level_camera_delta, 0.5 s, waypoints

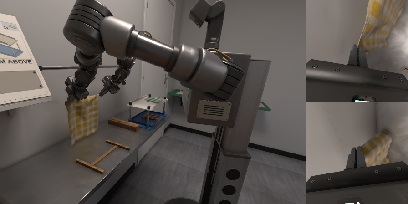R -312 239 937, -67 70 22, 65 71 -28, 2. L -402 225 733, -59 70 40, 64 71 -29, 2. Base. Camera 487, 2 28 96, 100 -7 0

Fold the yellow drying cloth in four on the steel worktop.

R502505499499500498498 L502505500499499499501 B500500500
